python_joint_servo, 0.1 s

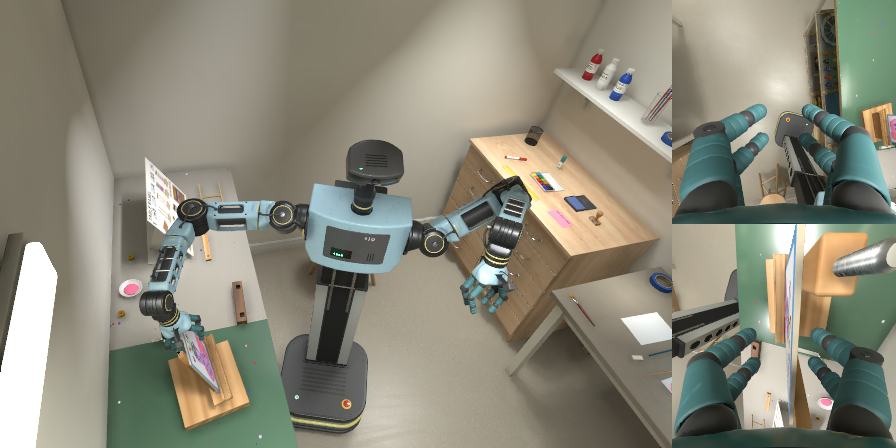R joints 54 86 -59 91 101 -92 62, 388 -466 340, -14 22 -97, 51 -82 -26, 56, tips 19 -36 131, 19 36 131, -19 36 131, -19 -36 131. L joints 32 131 4 119 -45 87 -51, 340 336 646, 31 0 -95, 26 -96 9, 36, tips 19 26 131, 19 -26 131, -19 -26 131, -19 26 131. Torso joints 886. Base. Camera 1074 -96 1589, -71 2 -70, -9 99 12
right.servo_j([0.945, 1.503, -1.034, 1.587, 1.758, -1.606, 1.080])
right.gripper.move(0.056)
right.move_thumb(0.019, -0.036, 0.131)
right.move_index(0.019, 0.036, 0.131)
right.move_middle(-0.019, 0.036, 0.131)
right.move_ring(-0.019, -0.036, 0.131)
left.servo_j([0.559, 2.288, 0.067, 2.075, -0.793, 1.516, -0.883])
left.gripper.move(0.036)
left.move_thumb(0.019, 0.026, 0.131)
left.move_index(0.019, -0.026, 0.131)
left.move_middle(-0.019, -0.026, 0.131)
left.move_ring(-0.019, 0.026, 0.131)
torso.move(0.886)
base.move(0.000, 0.000, 0.000)

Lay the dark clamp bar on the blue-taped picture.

right.servo_j([0.946, 1.501, -1.033, 1.583, 1.757, -1.609, 1.080])
right.gripper.move(0.058)
right.move_thumb(0.019, -0.038, 0.131)
right.move_index(0.019, 0.038, 0.131)
right.move_middle(-0.019, 0.038, 0.132)
right.move_ring(-0.019, -0.038, 0.131)
left.move_index(0.019, -0.027, 0.131)
left.move_middle(-0.019, -0.026, 0.132)
